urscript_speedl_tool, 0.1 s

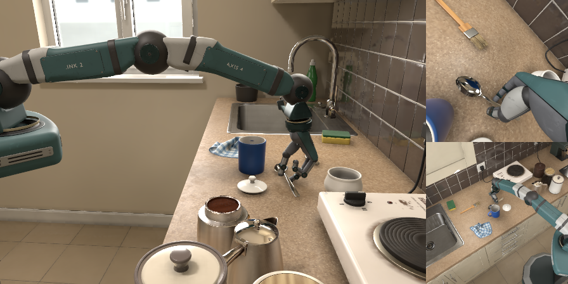R 198 389 839, -50 86 4, 86 50 -4, 7, tips 15 32 124, 15 64 126, 6 44 75. Camera 412, 0 33 94, 100 1 0

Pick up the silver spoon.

speedl(in_tool([0.000, 0.000, 0.000, 0.00, 0.00, 0.00]), a=5)
rq_move(236)
set_thumb([0.000, 0.000, 0.000])
set_index([-0.004, -0.011, -0.001])
set_middle([0.000, 0.000, 0.000])
